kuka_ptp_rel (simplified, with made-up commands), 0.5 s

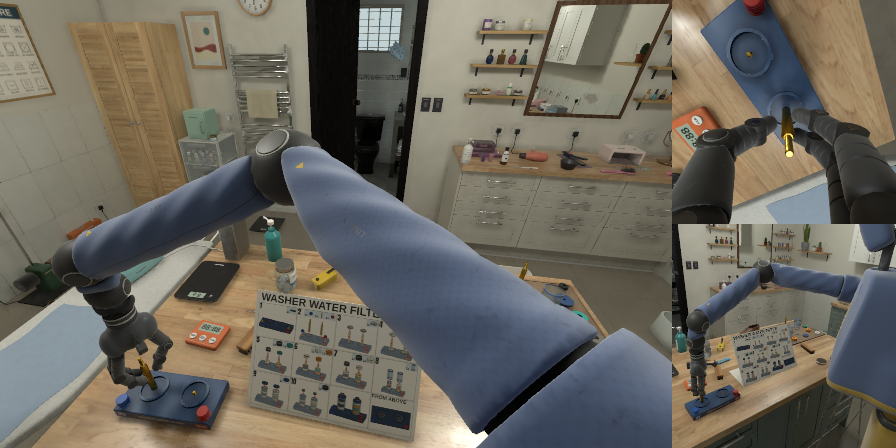R joints 99 -13 -117 75 -63 15 59, 718 312 106, 0 0 -100, -53 85 1, 17, tips 0 -20 177, 15 19 178, -15 19 178. Torso joints 828. Base. Camera 146 -23 807, 83 -22 -51, -25 -97 0

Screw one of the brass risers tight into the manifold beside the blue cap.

PTP_REL {A1 6.81, A2 -4.03, A3 -10.24, A4 1.76, A5 12.59, A6 7.45, A7 -50.05}
GRIP(17.7)
SET_torso({t1 -1.6})
